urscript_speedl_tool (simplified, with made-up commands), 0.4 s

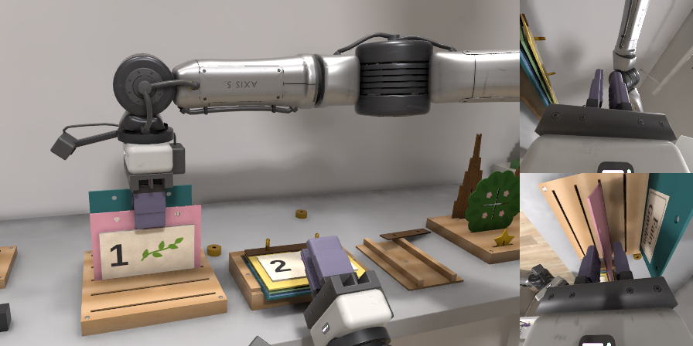R -142 231 574, 0 100 1, -34 -1 94, 24. L 82 238 485, -28 -57 77, 19 -82 -54, 13. Base. Camera 343, 1 28 96, 100 -4 0

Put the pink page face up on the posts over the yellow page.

right: speedl(in_tool([0.000, 0.000, 0.000, 0.00, 0.00, 0.00]), a=5)
right: rq_move(255)
left: speedl(in_tool([0.000, 0.000, 0.000, 0.00, 0.00, 0.00]), a=5)
left: rq_move(212)
set_base([0.000, 0.000, 0.000])
